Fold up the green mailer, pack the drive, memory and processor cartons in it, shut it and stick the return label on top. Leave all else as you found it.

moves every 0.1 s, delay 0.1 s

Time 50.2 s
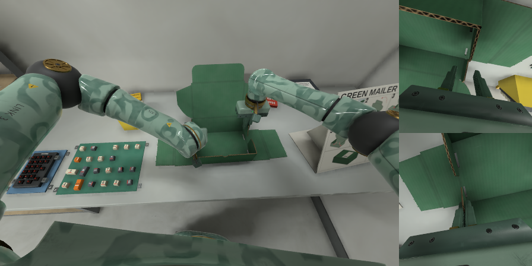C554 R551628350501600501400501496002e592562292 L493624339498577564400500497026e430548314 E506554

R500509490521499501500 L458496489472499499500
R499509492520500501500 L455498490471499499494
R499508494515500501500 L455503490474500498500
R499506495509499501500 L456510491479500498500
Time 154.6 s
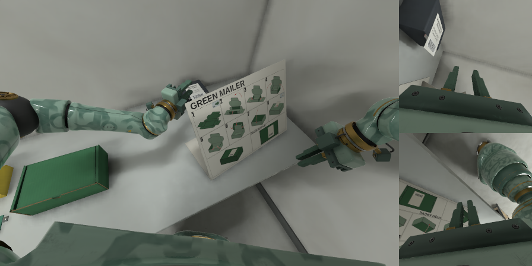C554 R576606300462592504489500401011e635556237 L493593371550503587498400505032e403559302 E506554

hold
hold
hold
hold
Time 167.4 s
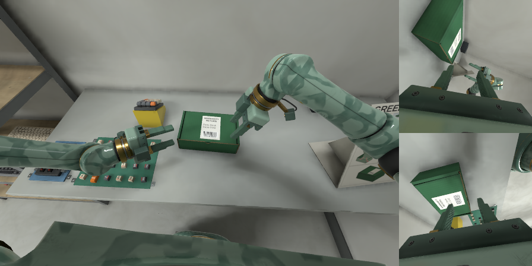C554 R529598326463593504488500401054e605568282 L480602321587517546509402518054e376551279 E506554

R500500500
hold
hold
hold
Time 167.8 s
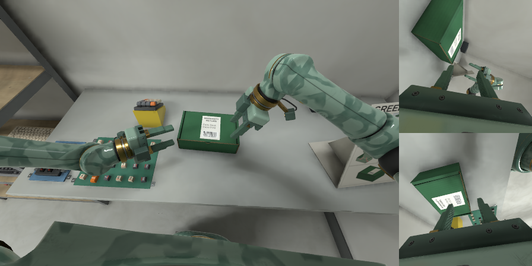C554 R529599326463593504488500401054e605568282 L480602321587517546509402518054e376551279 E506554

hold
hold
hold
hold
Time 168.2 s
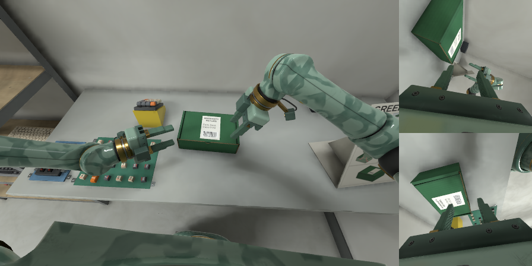C554 R529599326463593504488500401054e605568282 L480602321587517546509402518054e376550279 E506554

done
